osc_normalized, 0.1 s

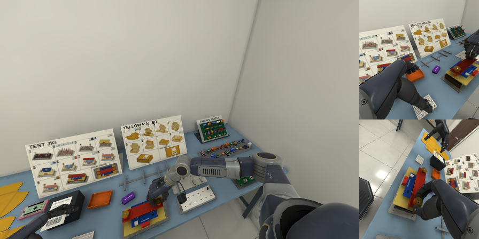R 407 -39 98, 1 0 -100, 15 99 0, 19, tips 16 34 124, 24 67 125, 6 68 125, -10 40 64, -21 39 58. L 412 303 147, 0 -56 -83, -94 29 -19, 96, tips 15 12 123, 21 -106 124, 4 -106 125, -13 -107 122, -28 -104 102. Base. Camera 117 -30 715, 80 -30 -53, -35 -94 0

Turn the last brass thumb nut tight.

[-0.002, 0.004, 0.001, -0.001, 0.003, -0.069, 0.94, 0.000, 0.000, 0.000, 0.000, 0.000, 0.000, 0.000, 0.000, 0.000, 0.000, 0.000, -0.010, 0.000, 0.006, -0.008, -0.001, -0.002, 0.001, 0.000, 0.000, 0.000, -1.00, 0.000, 0.000, 0.000, 0.000, 0.000, 0.000, 0.000, 0.000, 0.000, 0.000, 0.000, 0.000, 0.000, 0.000, 0.000, 0.000, 0.000, 0.000]
